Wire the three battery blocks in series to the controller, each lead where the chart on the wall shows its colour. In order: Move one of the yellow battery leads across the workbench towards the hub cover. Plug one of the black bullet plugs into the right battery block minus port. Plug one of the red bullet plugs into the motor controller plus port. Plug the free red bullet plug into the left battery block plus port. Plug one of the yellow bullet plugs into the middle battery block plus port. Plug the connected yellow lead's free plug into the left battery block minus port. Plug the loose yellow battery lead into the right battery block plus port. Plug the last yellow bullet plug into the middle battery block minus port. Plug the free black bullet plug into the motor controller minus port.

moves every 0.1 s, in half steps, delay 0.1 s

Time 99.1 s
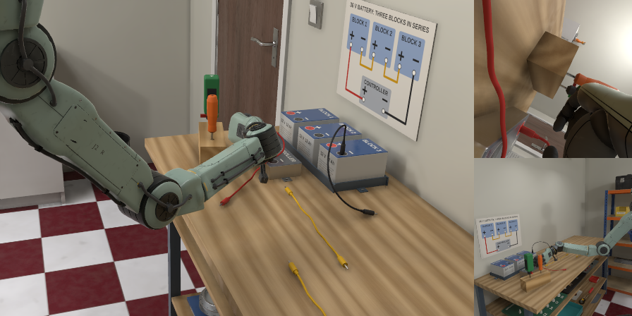C524 R523644623550524583415500552014t523533629i523580630m508553588r487548578e464631499

R494472477r500500501
hold
R503500500
hold
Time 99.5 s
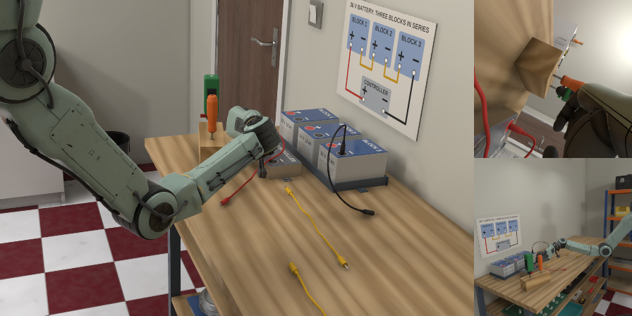C524 R522639619550524583414500552014t522533629i523580630m508552589r487548580e462634495

hold
hold
R500496500
R500484500e500482500
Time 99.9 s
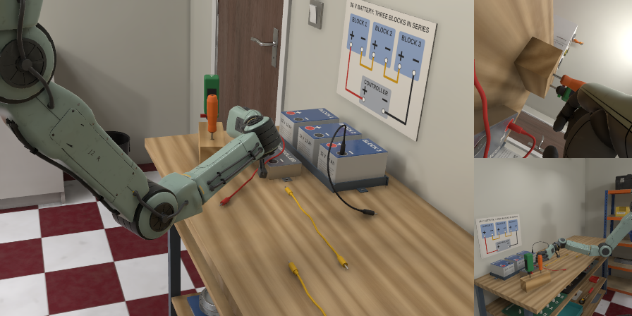C524 R522638619550524583414500552014t522533629i523580630m508552589r487548580e462634495

R500468500e500464500
R499462498e500460500
R499472498e500472500
hold
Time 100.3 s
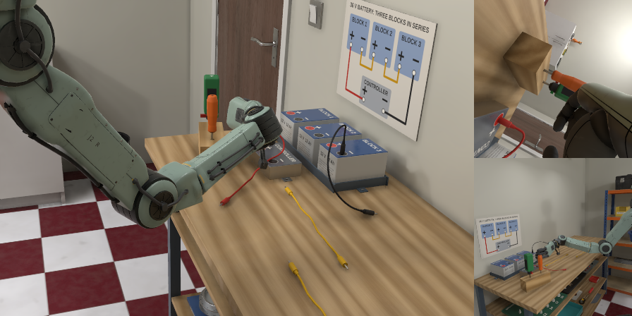C524 R522632618550524583414500552014t522533629i523580630m507552589r487548580e462628495

hold
hold
hold
hold
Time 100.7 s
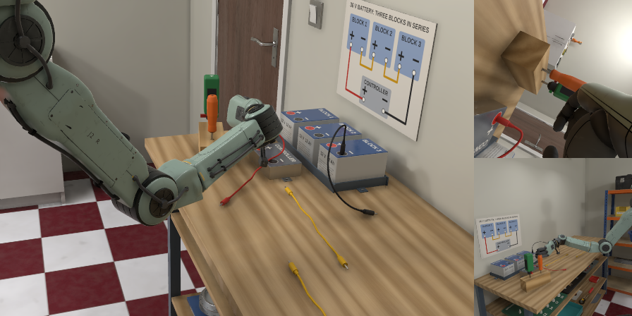C524 R522631619550524583414500552014t522533629i523580630m508552589r487548580e462626495

R498504491491500507500
R496512482483500514500
R495516478476500519500
R494518477473500521500
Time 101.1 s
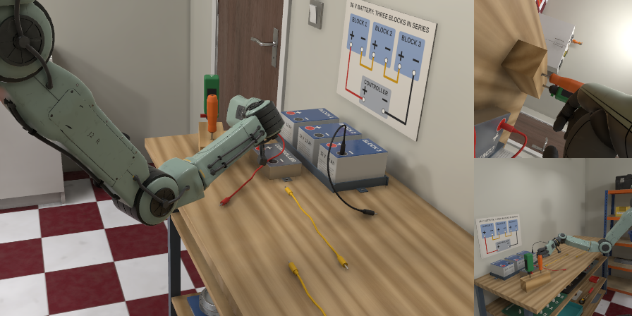C524 R522634616548535580414499552014t522533629i523580630m507552589r487548580e463626495

R495516474472500522500
R495518474470502524500
R495518474469504522500
R493516475471502521500
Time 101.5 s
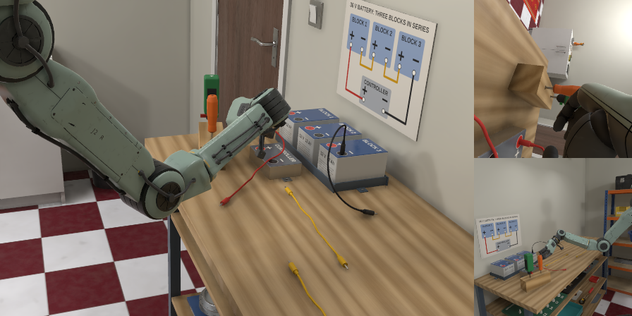C524 R520639610541559569416496553014t522533629i523580630m507552589r487548580e466624496

R493514475471502521500
R492518473469504522500
R492518473469504522500
R492516473471504521500
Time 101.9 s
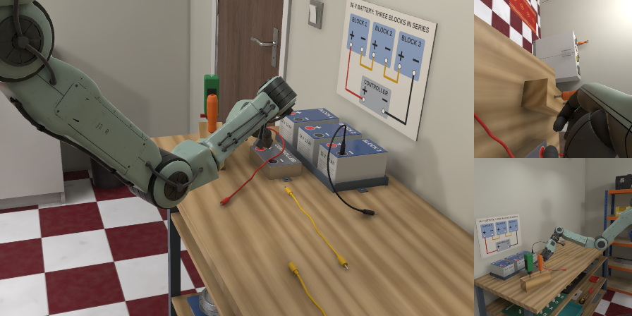C524 R518644603532579553418495556014t522533629i523580630m507552589r487548580e469620499

R492514473471504521500
R490518475471504521500
R491516476472504522500
R492518473469504522500
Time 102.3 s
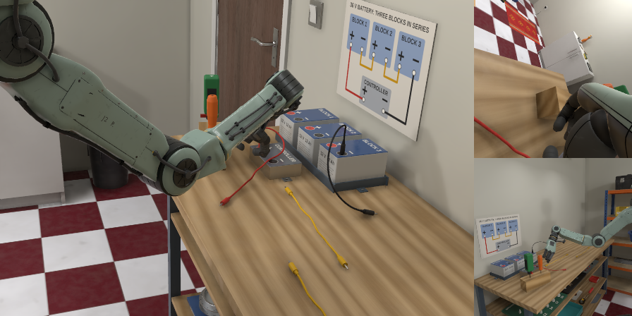C524 R515648596519592533420496560014t522533629i523580630m507552589r487548580e473615503

R492518473469504522500
R490516475471504521500
R492516473471504521500
R492518473471502521500
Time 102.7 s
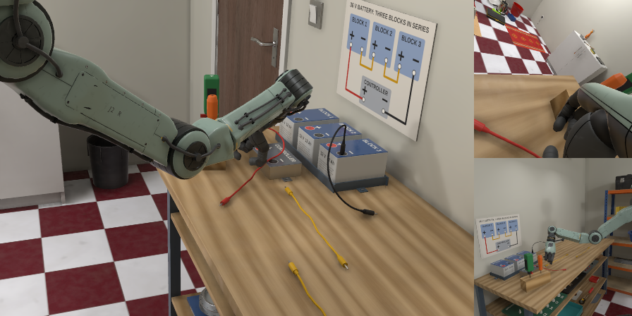C524 R513652589504599510423497563014t522533629i523580630m507552589r487548580e477608507

R490518472471504521500
R489518470471504521500
R488518469472504520500
R487516467472506520500
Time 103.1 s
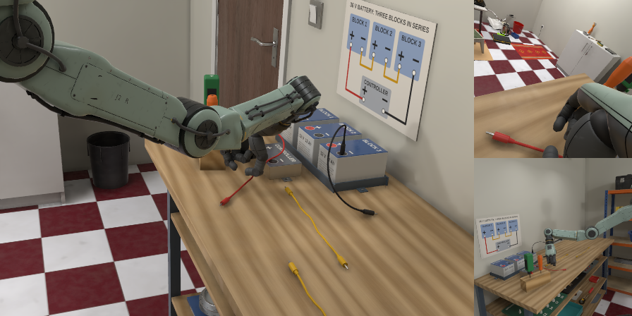C524 R510657582488599487425500566014t522533629i523580630m507552589r487548580e482599512

R486514470474506515500
R490512475479504512500
R493506485488502507500
hold
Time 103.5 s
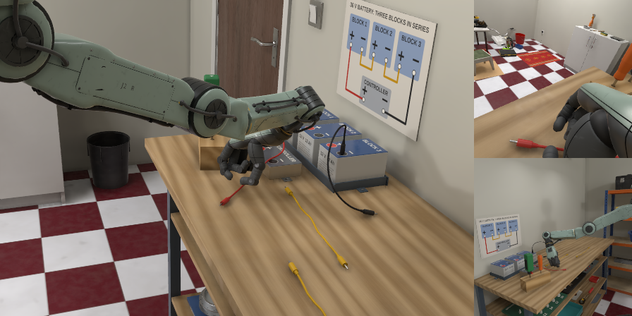C524 R507660575477593471427503568014t522533629i523580630m508552589r487548580e486590515

hold
hold
R486516486498498501500
R475530471497496502500
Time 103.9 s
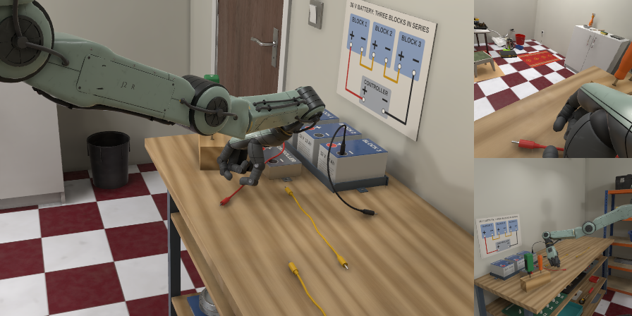C524 R507660575477593470427504568014t522533629i523580630m507552589r487548580e486589515

R472542468498496504500
R477542475498498504500
R485536484
R495528494
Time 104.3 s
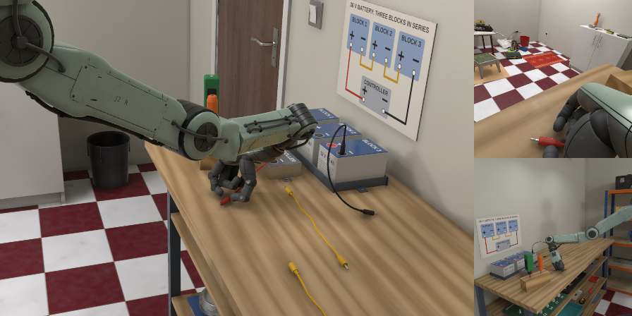C524 R501668568475591468425503567014t522533629i523580630m507552589r487548580e482600511

R499514498
Ri500500501
hold
hold
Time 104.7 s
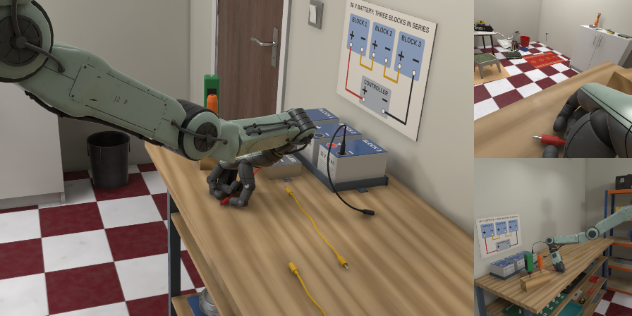C524 R501670568475591468425503567013t523533628i523579629m507552589r487548580e482600511

Rt499503500i500498501
Rt499505500i500496501
hold
Ri500496501
Ri500496501
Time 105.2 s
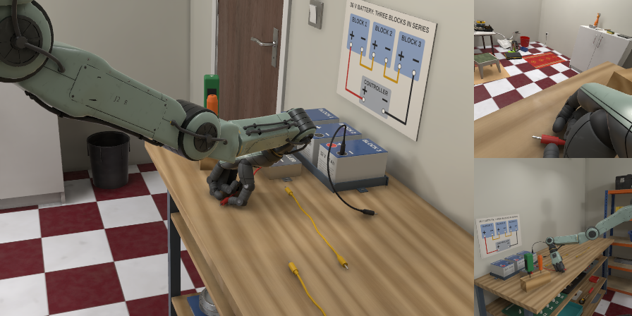C524 R501670568475591468425502567008t522537628i524577630m507552589r487548580e482600511

Ri500496501
Rt500502501i500496501
Ri500496501
Rt500502500i500496500
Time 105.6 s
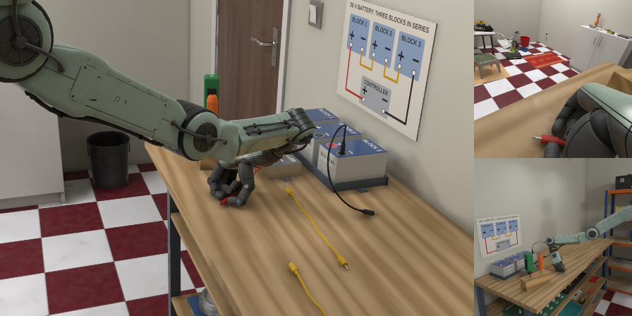C524 R501670568475591468425502566005t522539628i524573630m507552589r487548580e482600511

R500510497t500503500i501495500
Rt500503500
Rt499503501i500496501
Rt500506497i500495497m500500499r500500499
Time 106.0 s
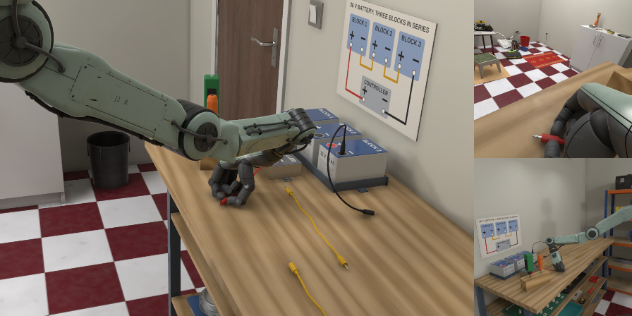C524 R501670568475591468425503567000t523541628i525568630m507552589r487548580e482600511

Rt501514493i502487492m501500496r500500496
Rt502520488i504481487
Ri504482489m500500496r500500496
Rt502521489i504481489m500500496r500500497
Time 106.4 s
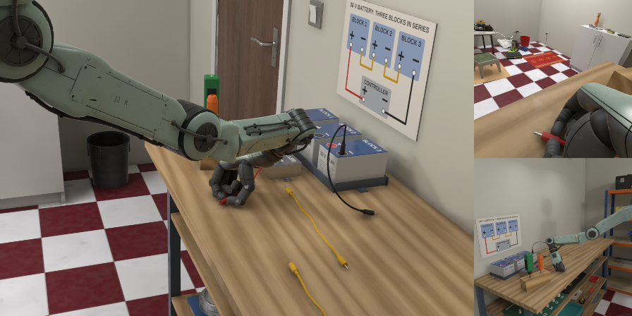C524 R501670568475591468425503567000t523543627i525567629m508552586r487548576e482600511

Rm500500496r500500497
Rm500500496r500501497
hold
Rm500500496r500501497
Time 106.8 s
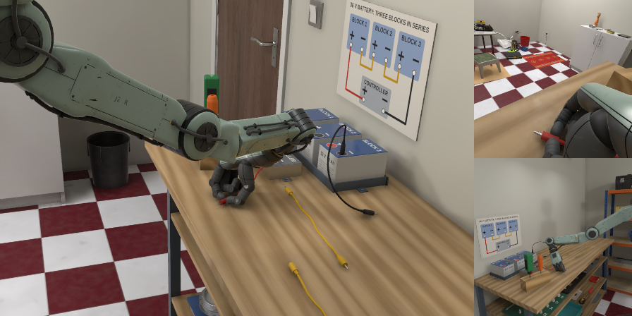C524 R501670568475591468425503567000t524544628i525567629m508553581r487549572e482600511

R502504503500500497500
R510498510505500493500m500501497r500501497
R520488519513500487500
R530472528518502481500t501518489i504482488m500501499r500501498
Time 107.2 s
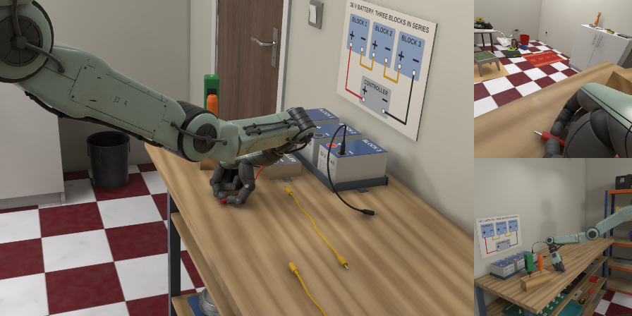C524 R502670569477593470425503567000t523544628i525567630m508553577r486550569e481601510

R534462530523502477500t501514492i503485491m500501498r500501498
R534460530526502475500t500510495i502489494r500501498
R531462529526502475500r500501499
R531464529526502475500t500512493i502487492
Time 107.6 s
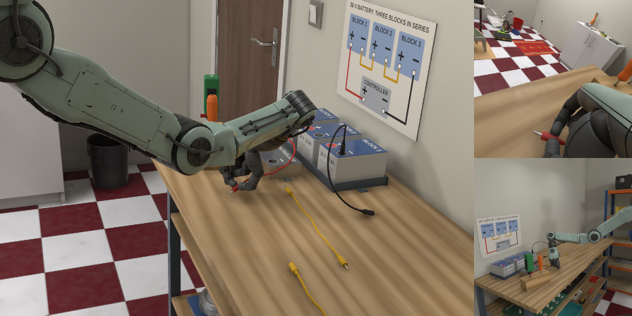C524 R510663576493599486427504568000t523544628i525567630m508554575r486551567e478607507

R530464528526502475500i503487493
R528462526526502475500m500500501r500500501
R528462526526502475500
R527462525524504476500t501513493i498487492
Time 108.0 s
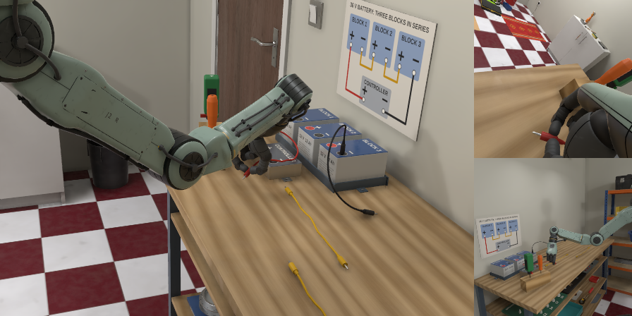C524 R517655584512599506429504570000t523543628i529567630m508554574r486552566e475613504

R527464525524504476500t502511494i497490494
R527464525526502475500t503513493i499488493
R527464525526502475500t503515492i502485491
R527464525526504475500t503518490i500483489
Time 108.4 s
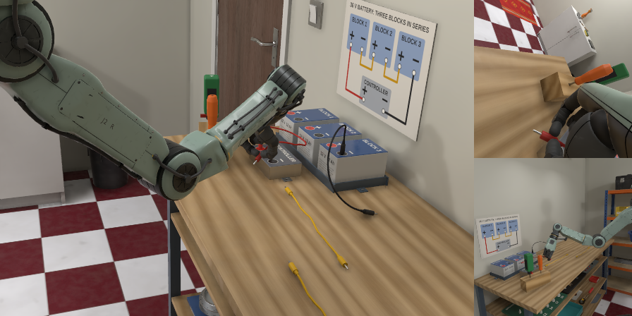C524 R524646590531592524431504573000t522543628i528567631m508554575r486552567e472617501

R527464525526504475500t504520488i500482487
R527464525525504473500t504521488i503481486
R527464525525504473500
R525464526526504475500t504520488
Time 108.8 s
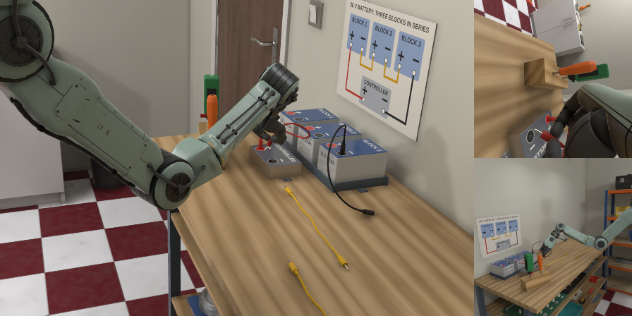C524 R531637597548578539434503575000t522544628i525567631m508554575r486552567e470620498

R524464524526504475500
R526464523526504472500
R526464523526504472500
R524464524525504473500
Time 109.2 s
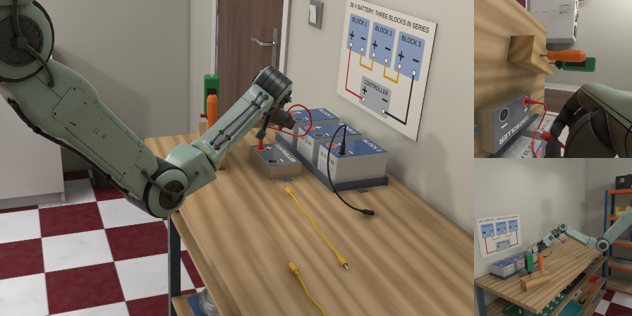C524 R537628603563558551437500577000t522544628i525567631m508554575r486552567e467623496

R523464523523504474500
R520472519519504480500
R513482513513504487500
R504492505507502492500
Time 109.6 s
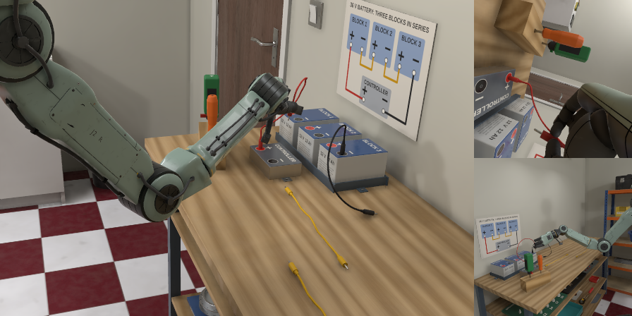C524 R543620608573537557439498579000t522543628i525567631m508554575r486552567e465625495

R500498500t504519489i504482487
Rt503515492i503486490m500500499r500501499
Rt503511495i502489493m500500498r500501498
Rt503508496i502491494m500500499r500500499
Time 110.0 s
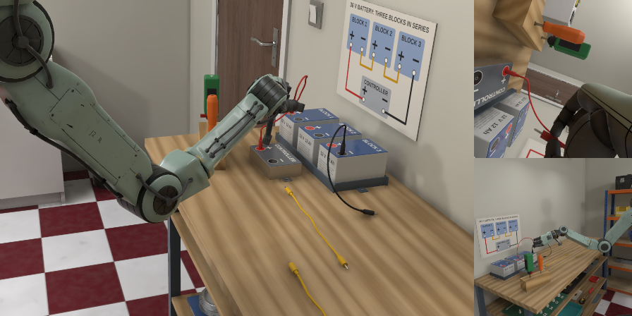C524 R544618609575533557440498580000t522543628i525567631m508554575r486552567e464625495

hold
Rm500500501r500500501
hold
hold
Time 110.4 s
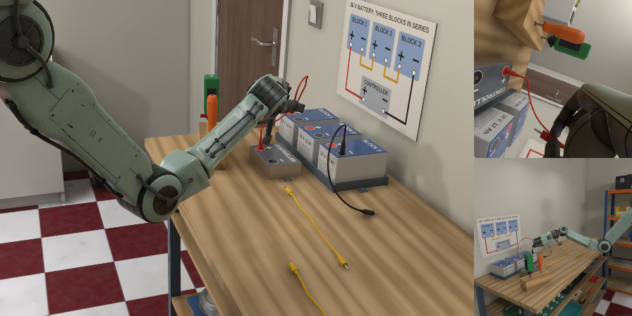C524 R544618609575533557440498580000t523543628i525567630m508554574r486552566e464625495

hold
hold
hold
R502500499
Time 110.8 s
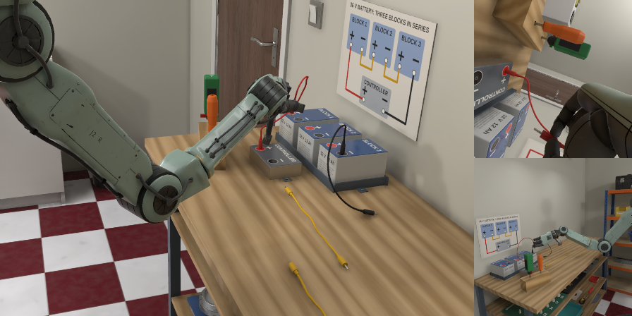C524 R544618609575533557440498580000t523543628i525567630m508554575r486553567e464625495

R503500498 B500500501
B500500502
R502498499 B500500503
R502498496500502500500 B500500504
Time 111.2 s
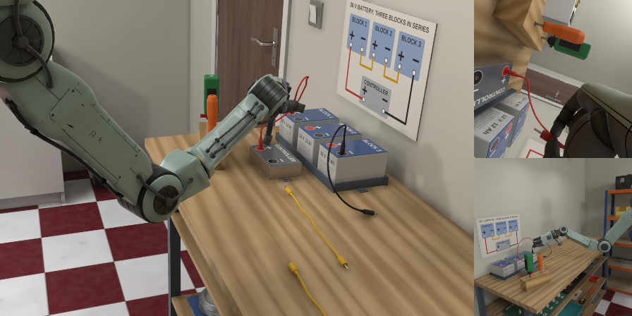C524 R544618609575533558439498580000t523543628i525567630m508554575r486553567e464625495

R503500495 B500500505
R507500492 B500500505
R511500491500502500500 B500500506
R513500490 B500500507
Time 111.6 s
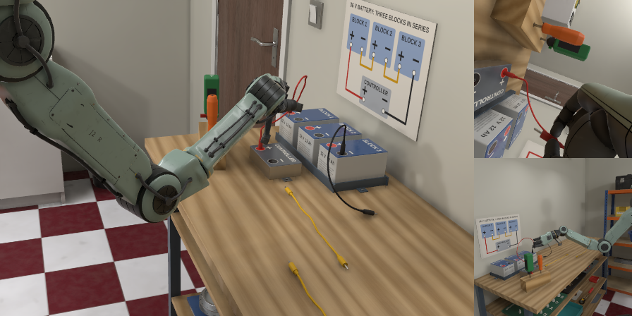C524 R543618610574533558439498579000t523543628i525567630m508554575r486553567e464625496

R511500489500502500500 B500500507
R513500487500504500500 B500500508
R514500486 B500500509
R516500485500502500500 B500500510
